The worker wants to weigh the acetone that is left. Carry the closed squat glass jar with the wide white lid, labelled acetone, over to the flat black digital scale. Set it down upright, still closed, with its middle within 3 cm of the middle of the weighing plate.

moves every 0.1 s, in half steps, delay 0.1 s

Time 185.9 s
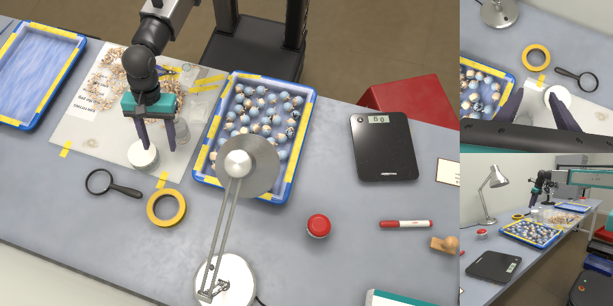C567 R434744355496594467401500512073e445679401

R446506536500510500535
R457504531500508500500
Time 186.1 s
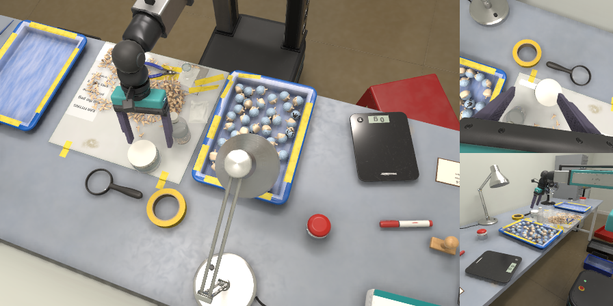C567 R427745359495594467401500516113e440680405

R472504521
R483506511501504502500
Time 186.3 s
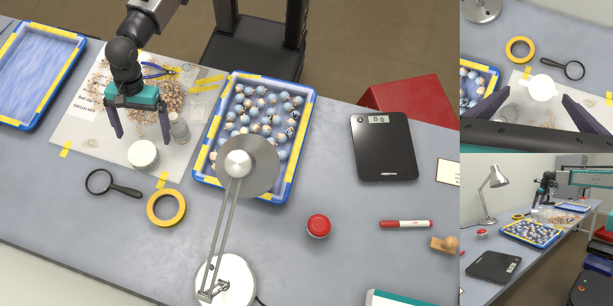C567 R422746363494594467402501519128e437680408

hold
R498504501
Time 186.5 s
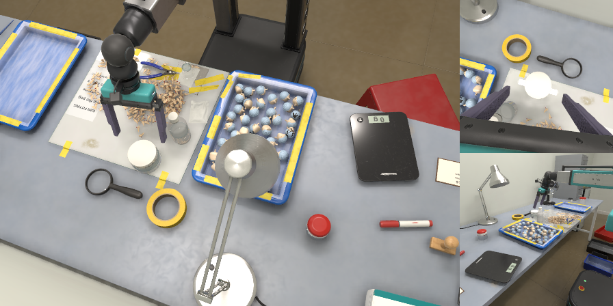C567 R420747364493594467402500520128e436681410

hold
hold
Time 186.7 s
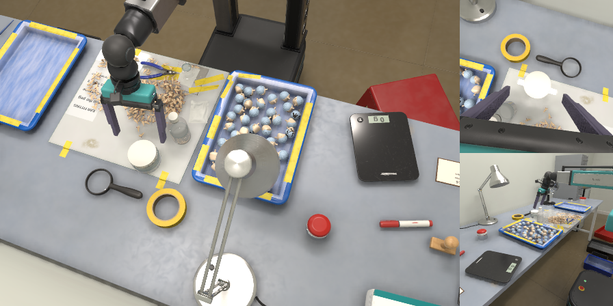C567 R420747364493594467402500521128e436681410

hold
R500508496
R499520492
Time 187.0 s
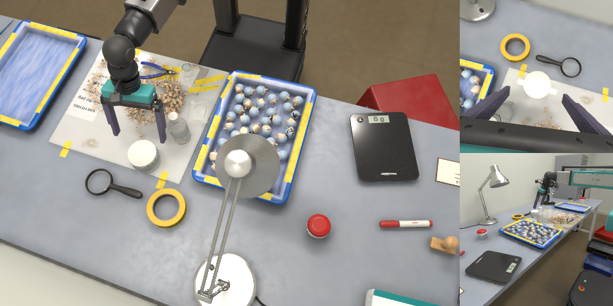C567 R420747364493594467402500521128e436681409

R497542484
R495558478
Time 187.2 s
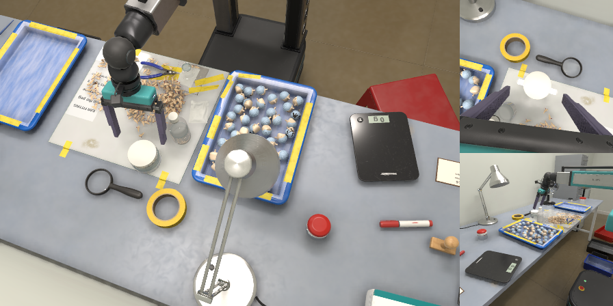C567 R419750363493594467402500521128e435685408

R496568476
R496568476
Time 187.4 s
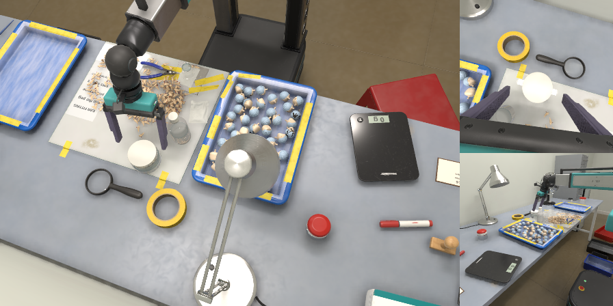C567 R419755361493594467402500521128e435688406

R496560480
R495548483
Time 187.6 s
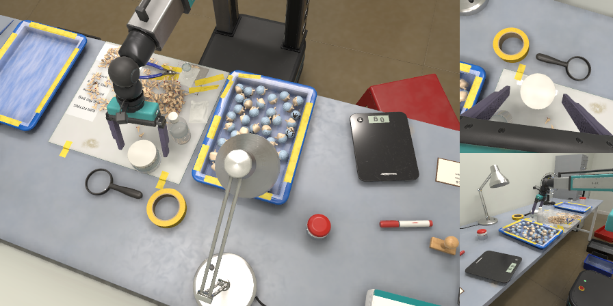C567 R419762359493594467402500521128e434694404

R497532488
R500520494
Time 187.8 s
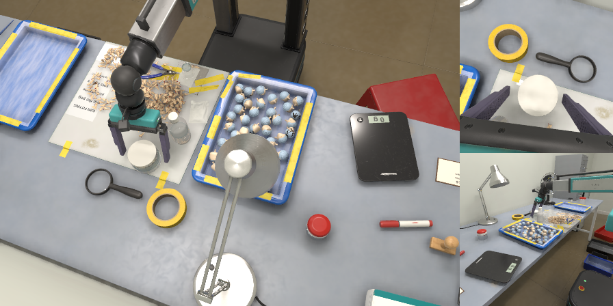C567 R418768356493594467402500521128e434700401

hold
R499502498
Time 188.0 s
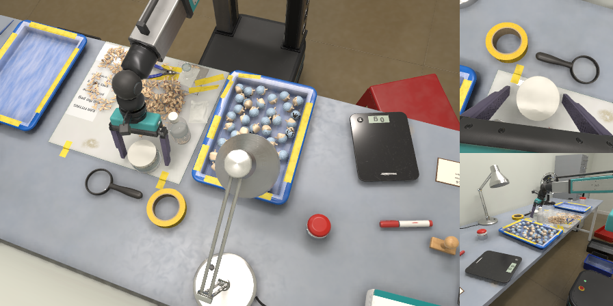C567 R418770356493594467402500521128e434700401

hold
hold
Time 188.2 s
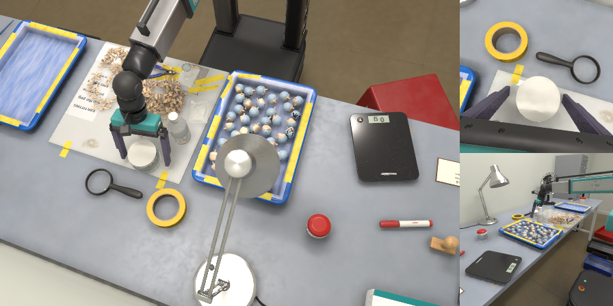C567 R418770356493594467402500521128e434701401

R500500500
R500500500500500500460
R500500500500500500460
R500500500500500500460
hold
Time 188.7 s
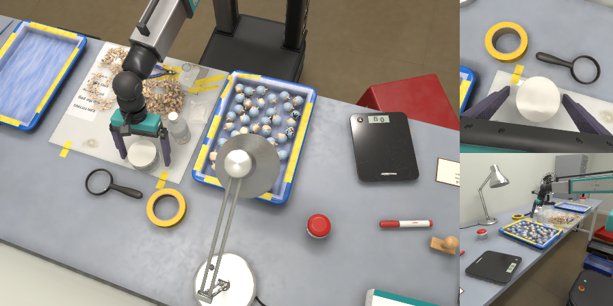C567 R418770356493594467402500521128e434701401

R500500500500500500460
R500500500500500500460
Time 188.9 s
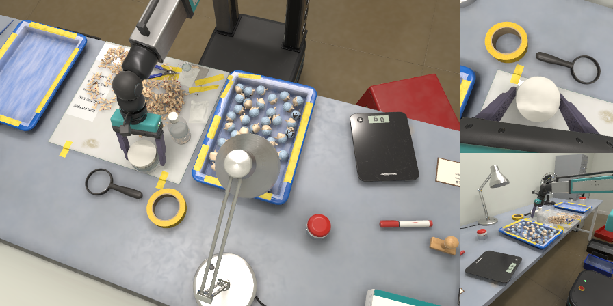C567 R418770356493594467402500521089e434701401

R500500500500500500490
R500500500499500498490
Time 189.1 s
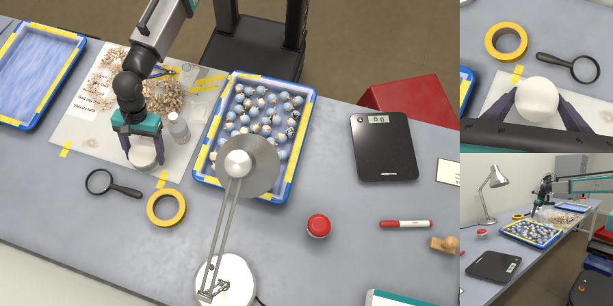C567 R418770356493594467402500521089e434701401

R500500500500500500490
hold
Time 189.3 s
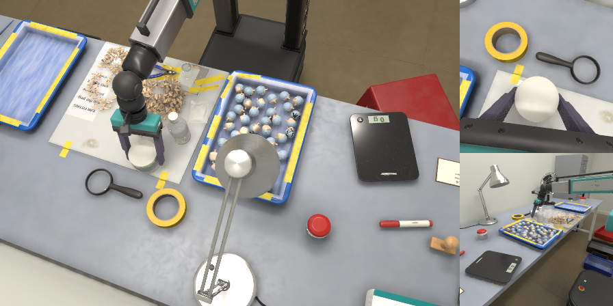C567 R418770356493594467402500521089e434701401

hold
hold
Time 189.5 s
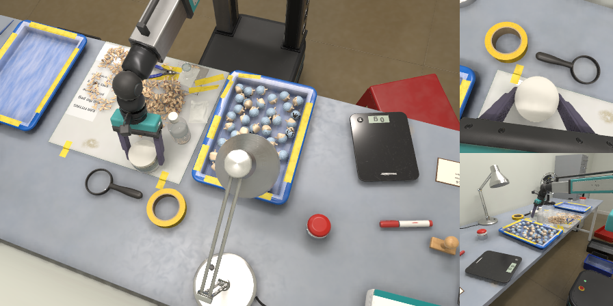C567 R418770356493594467402500521089e434701401

R502490499
R503478497500498500500
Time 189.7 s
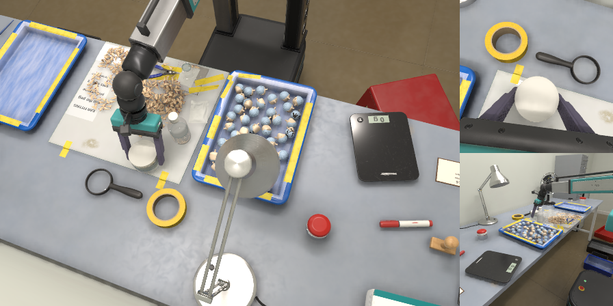C567 R418770356493594467402500521089e434701401

R512460486500496500500
R526444478499494498500
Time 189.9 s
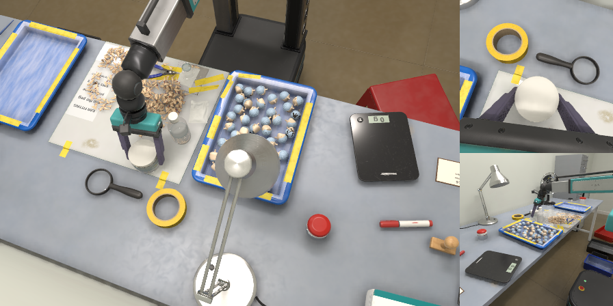C567 R418768356493594467402500520089e434699401

R548432469500492500500
R568430467500488500500
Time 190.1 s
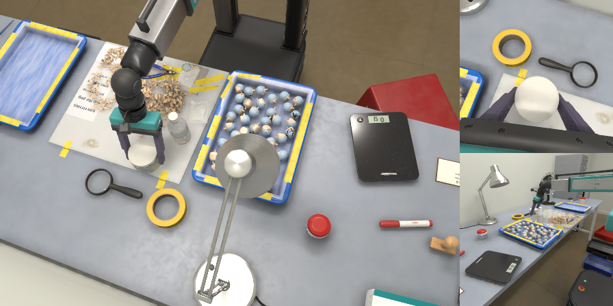C567 R421763353494594467402500518089e435695399

R589434469500486500500
R600442479499484498500
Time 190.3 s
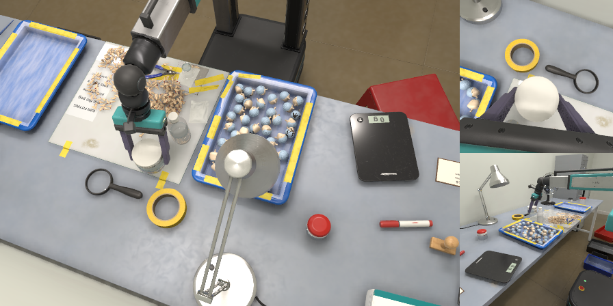C567 R427756350495594467401500515089e440688396

R607452492499484498500
R612460498500482500500
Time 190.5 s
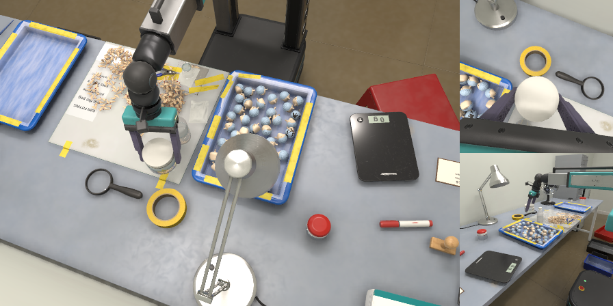C567 R438750347497594467400500509089e448683394

R615468505500482500500
R615472510499482498500
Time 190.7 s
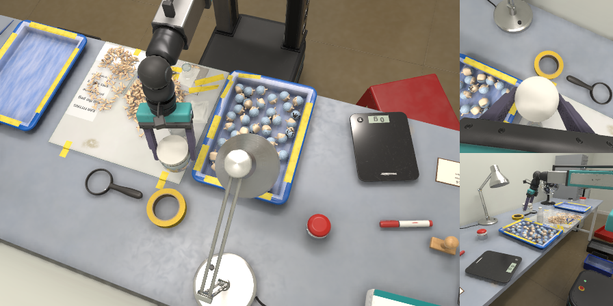C567 R452745347499594467400499501089e461678395

R615476516499482498500
R616480518500482500500
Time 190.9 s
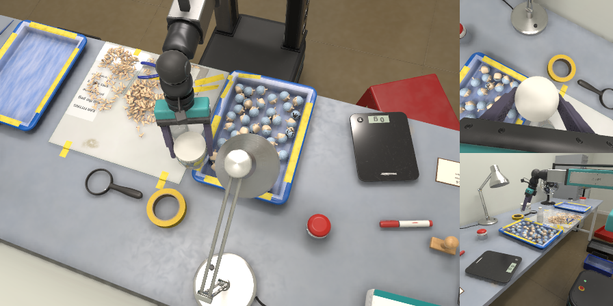C567 R461742348501594466400500497089e466677396

R617484520500480500500
R615486521501480497500
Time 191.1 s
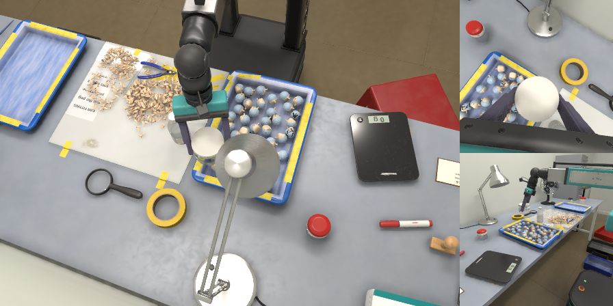C567 R473740350503594467400499490089e475676398

R615490521501480497500
R618494522499480498500
